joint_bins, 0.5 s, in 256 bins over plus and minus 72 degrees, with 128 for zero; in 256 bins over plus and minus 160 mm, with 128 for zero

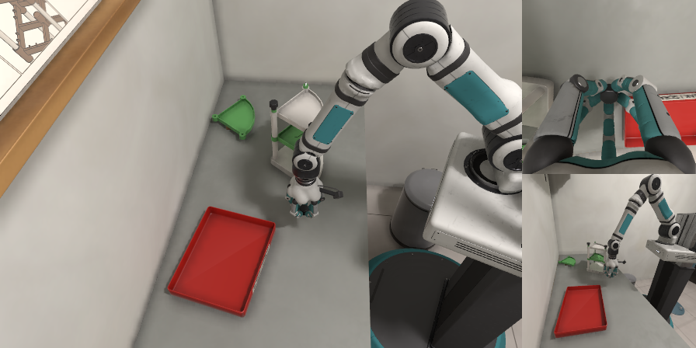R joints -17 41 116 0 23 -23, 494 137 102, -1 -1 -100, 75 66 -1, 24, tips 0 -19 146, 18 -6 146, 11 17 146, -12 16 146, -19 -7 146. Torso joints 706. Base. Camera 233 787 1110, 34 -54 -77, -88 -48 -5

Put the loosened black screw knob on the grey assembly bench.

127 146 121 129 118 146 14 128 128 128 128 127 128 128 128 128 128 128 128 128 129 128 128 128 128 128
